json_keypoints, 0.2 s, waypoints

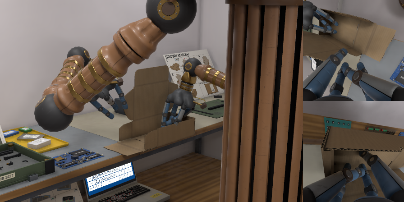R 724 -230 830, 11 28 -95, 35 89 30, 0, tips 0 29 159, 31 5 189, -1 37 190, -29 5 189. L 696 67 958, 10 -61 -78, -94 20 -28, 0, tips 0 -27 161, 32 -5 190, -1 -36 190, -32 -4 190. Base. Camera -886 924 1412, 82 -53 -23, -54 -84 1
{"right": {"points": [711.6, -263.8, 944.1, 721.0, -238.8, 826.7, 728.0, -221.1, 832.7], "thumb": [0.0, 28.6, 159.0], "index": [30.7, 4.6, 189.1], "middle": [-1.0, 37.1, 190.4], "ring": [-28.7, 5.2, 189.1]}, "left": {"points": [683.4, 140.4, 1052.3, 686.3, 69.0, 955.4, 705.1, 65.0, 960.9], "thumb": [0.0, -26.9, 161.5], "index": [32.4, -5.2, 189.9], "middle": [-1.2, -36.0, 190.3], "ring": [-32.3, -3.8, 190.0]}, "base": [0.0, 0.0, 0.000]}

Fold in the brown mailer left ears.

{"right": {"points": [711.5, -260.8, 929.5, 721.4, -237.4, 811.8, 728.6, -219.6, 817.6], "thumb": [0.0, 28.8, 157.9], "index": [40.7, 4.6, 192.1], "middle": [-1.0, 34.9, 190.0], "ring": [-41.7, -7.8, 191.1]}, "left": {"points": [696.3, 136.6, 1047.1, 700.3, 78.4, 941.7, 717.0, 70.0, 948.9], "thumb": [0.0, -27.9, 160.5], "index": [32.2, -5.1, 189.9], "middle": [-1.2, -32.1, 189.4], "ring": [-32.2, -3.9, 190.0]}, "base": [-0.2, 0.0, 0.000]}
